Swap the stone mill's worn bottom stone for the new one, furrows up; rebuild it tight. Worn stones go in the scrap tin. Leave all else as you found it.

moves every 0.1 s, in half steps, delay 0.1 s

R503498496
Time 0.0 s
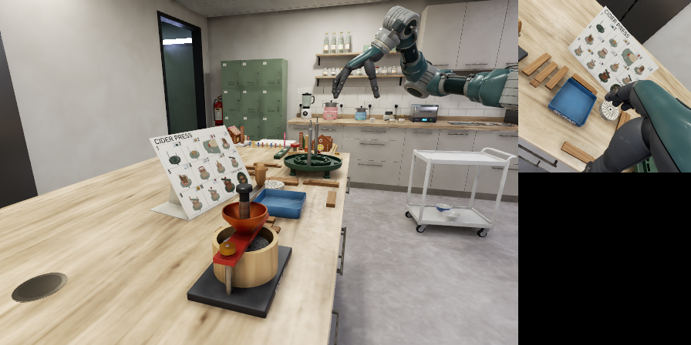C516 R572503478500600501404500527096t515488623i521606624m504606625r487607622l472604602e648493523

B501502500
B504509499
R501500496 B509518498
B514528497
B519537496
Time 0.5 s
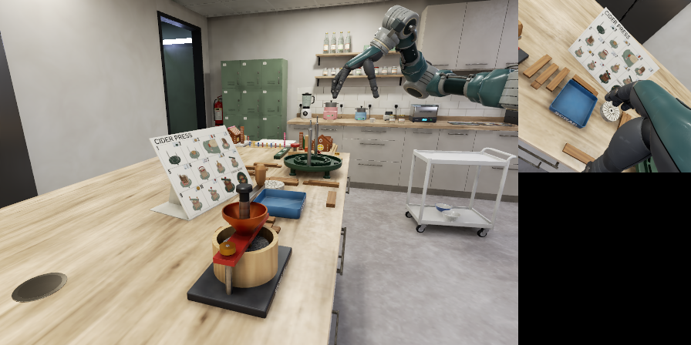C516 R570503475500600500404500527096t515488623i521606624m504606625r487607622l472604602e646493520

B523545495
B526551494
B528556494
B530560494
B532563493
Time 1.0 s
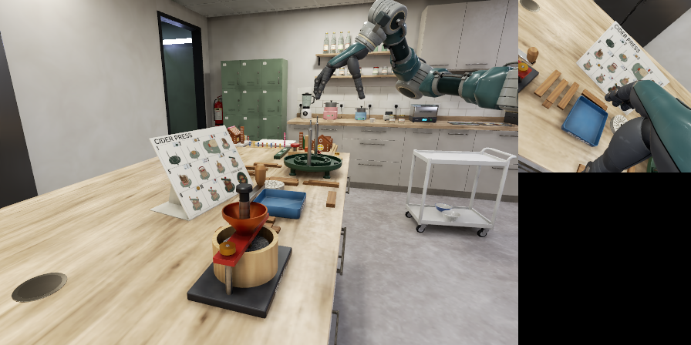C516 R552503456500600501404500529096t515488623i521606624m504606625r487607622l472604602e631493502

B533565493
B533566493
B532565493
B531562493
B529558493
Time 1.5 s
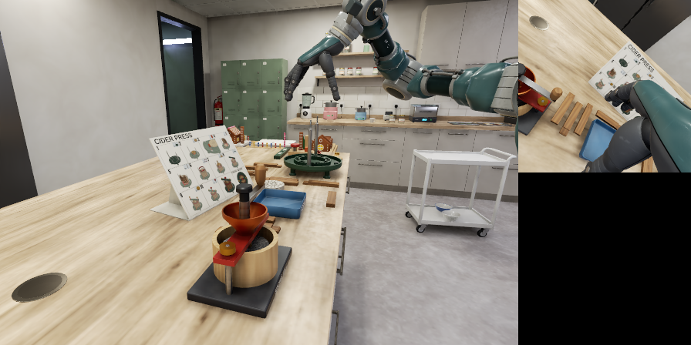C516 R529503432500600501405500531096t515488623i521606624m504606625r487607622l472604602e609493476

B527553494
B524547495
B520540496
B516532496
B511523497
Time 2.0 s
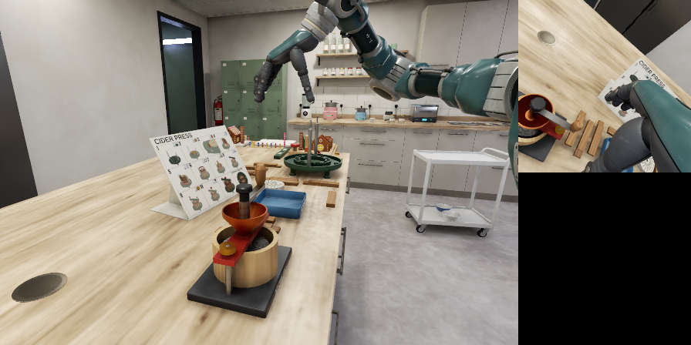C516 R511503414500600501406500533096t515488623i521606624m504606625r487607622l472604602e591493456

B507513498
hold
hold
hold
hold
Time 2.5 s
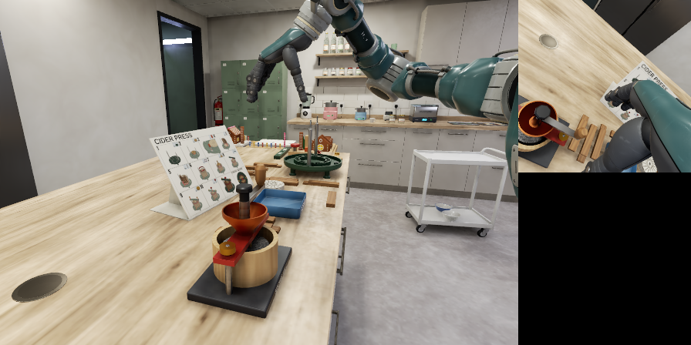C516 R508503412500600500406500533096t515488623i521606624m504606625r487607622l472604602e587493451

hold
hold
hold
hold
hold
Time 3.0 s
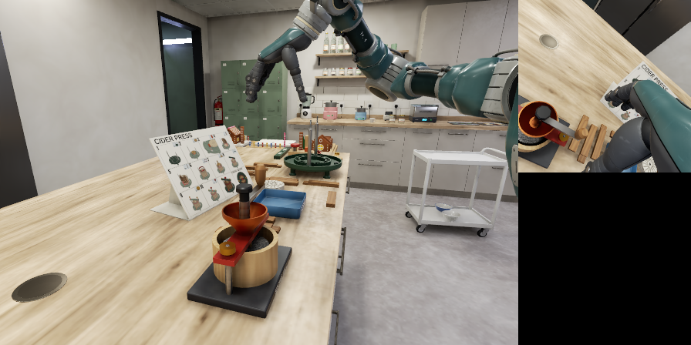C516 R507503411500600501406500533096t515488623i521606624m504606625r487607622l472604602e586493451

R501500494
R500502490498500500500
R499504484492500500500
R500508478485498501500
R502510472482498500500e512502502
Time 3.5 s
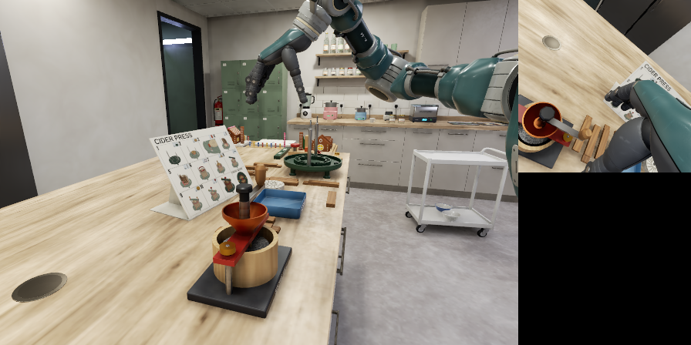C516 R507504408500600495406501533096t515488623i521606624m504606625r487607622l472604602e586494451

R501514464476498499500e514502503
R501514453470500498500e510504502
R503516445464500499500e512510502
R505512438458500497500e514508503
R508510432452502494500e516508503
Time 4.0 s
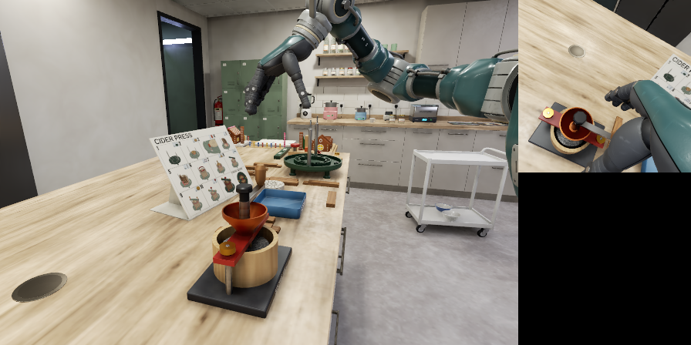C516 R507508398501596472405510531096t515488623i521606624m504606625r487607622l472604602e588495451

R510506429444506493500e520512504
R511498425437508489500e522512504
R514490423431510486500e525512505
R513480425426514481500e520512502
R510470431421520476500e525516505
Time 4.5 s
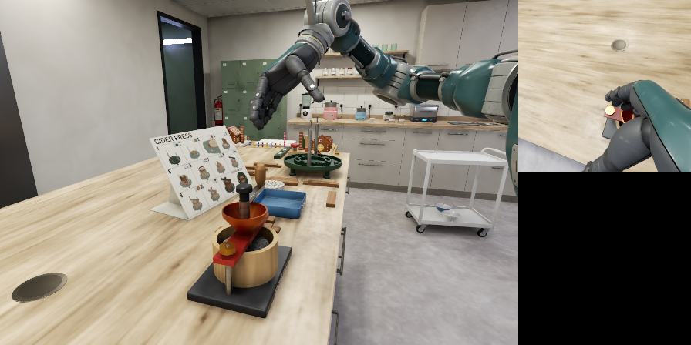C516 R510507378505569427409533525096t515488623i521606624m504606625r487607622l472604602e592497452

R505458438416524471500e527514506
R500450449411526466500e530512504
R493444464406530460500e530516504
R483438484401534453500e530516504
R474438505400534449500e528514504
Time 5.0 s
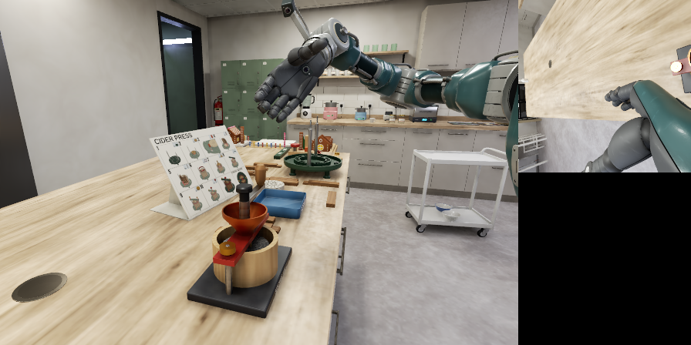C516 R509492365494498400428569503096t515488623i521606624m504606625r487607622l472604602e597500453

R467444520402534449500e526508503
R463450529409532455500e522510502
R461456533418528463500e508514500
R460466535427526469500e502514500
R461476533437524471500e494510499
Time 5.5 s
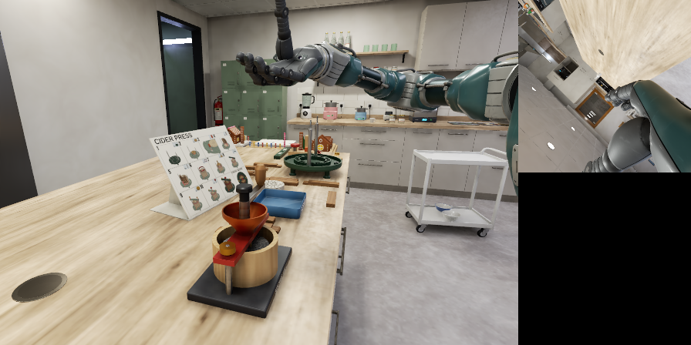C516 R498477373457437436453577456096t515488623i521606624m504606625r487607622l472604602e602502453

R463490531445524470500e492510498
R461506533450524467500
R458524534451526461500e486516497
R456544536447528448500e482512496
R456562538434532432500
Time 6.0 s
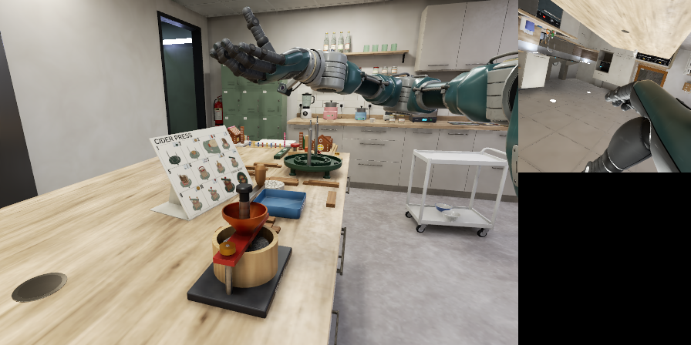C516 R486478384427434481461562432096t515488623i521606624m504606625r487607622l472604602e599505453

R462570537422534421500
R473564531417536426500e474484499
R487552526421536437500e474478497
R498544522425538446500e478476498
R507540518426542450500e478480498
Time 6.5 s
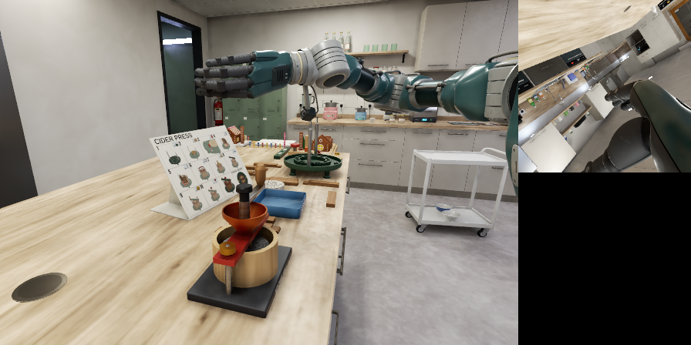C516 R478495395406493533466528410096t515488623i521606624m504606625r487607622l472604602e592504452

R514538513430544453500
R520536510433546458500
R525536507439550461500
R530530504442552466500
R534524503447554469500
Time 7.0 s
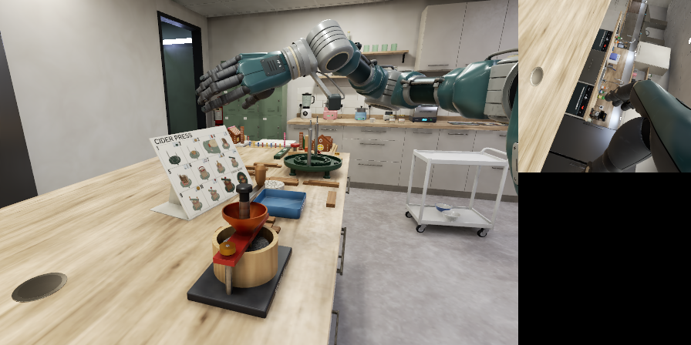C516 R483507400433553552436494423096t515488623i521606624m504606625r487607622l472604602e586501451

R536520501451556472500
R538516502456556477500e501430496
R539512500459556479500e505426497
R542504504463558482500e501446494
R539506500466556485500e489478494
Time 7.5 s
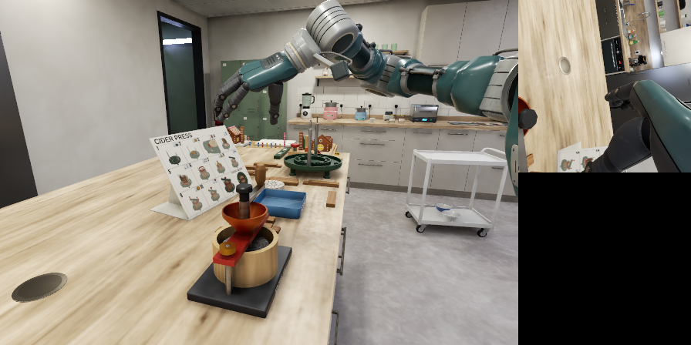C516 R495514401475586544405488471096t515488623i521606624m504606625r487607622l472604602e581490449

R533506501472552488500e491480494
R529504500473550492500e493482494
R524502501475548495500e495484495
R518500500476544497500e498488498
R515502499478540500500e499488496
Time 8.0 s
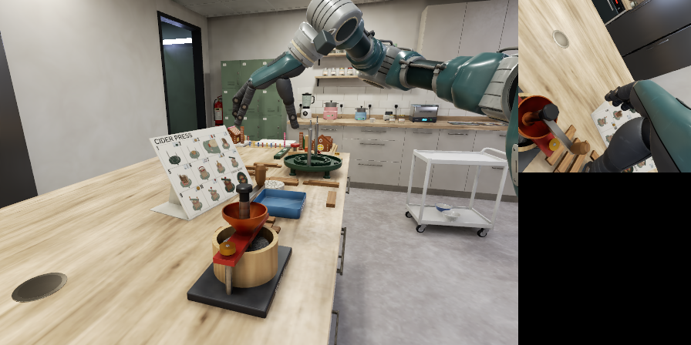C516 R502515401496596529401492513096t515488623i521606624m504606625r487607622l472604602e579486448

R511502498480536500500e502494500
R506502499479532502500e502494498
R502502500481530502500
R500504500483526503500
R500504498485522503500e504496499
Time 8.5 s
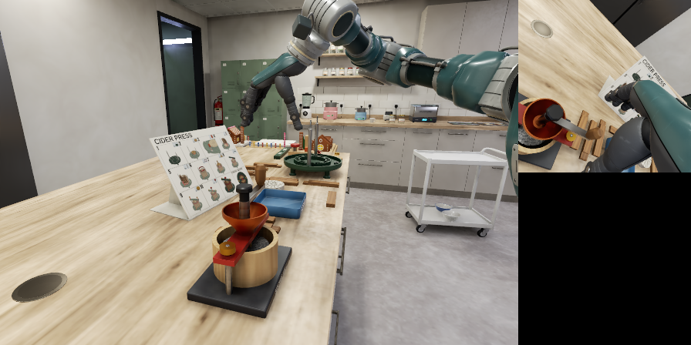C516 R503516401501599511409497542096t515488623i521606624m504606625r487607622l472604602e579484447

R500502498487518503500
R500500498489516502500
R500500498492512500500
R499500496496508501500
hold
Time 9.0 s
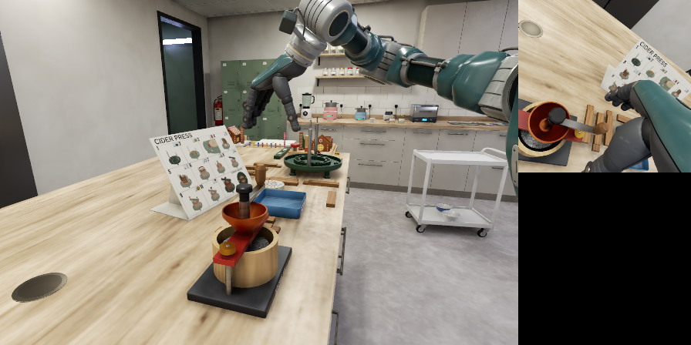C516 R503517401501600500416500555096t515488623i521606624m504606625r487607622l472604602e579484447

R501500496
hold
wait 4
R503498495
R504498493
hold
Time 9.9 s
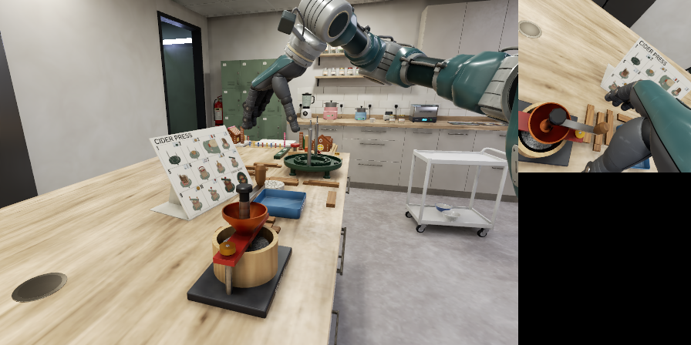C516 R503517401500600500417500555096t515488623i521606624m504606625r487607622l472604602e579484447

hold
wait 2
Ri501500500r500495501
Rm501500500r500472499l501485506
Ri502500500m502500500r501440477l505454502
Rr502441452l507437478
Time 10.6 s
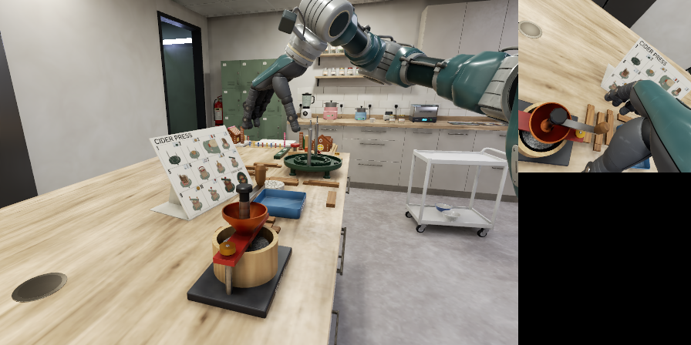C516 R503517400500600500417500555096t515488623i522605624m504606625r487588622l472596606e579484447

Rr505465447l506452454
Rr502492467l504480458
Rl501499479
Rr500501497l500501493
R499502496500506500500t500504501i501493501m500496500l501501496
